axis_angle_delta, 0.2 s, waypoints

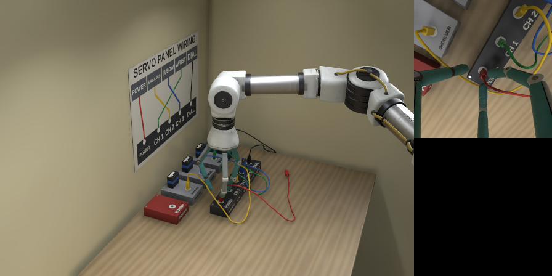R 653 -450 829, 0 0 -100, -98 19 0, 31, tips 0 -34 200, 14 7 200, -14 8 200. Base. Camera 445 691 1587, 19 -87 -46, -98 -22 1

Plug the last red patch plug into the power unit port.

position: 0.0 0.0 0.0; gripper: 3.3; thumb: 0.0 -0.4 0.0; index: 0.0 0.0 -0.1; middle: 0.0 0.0 -0.1
base: 0.0 0.0 0.0
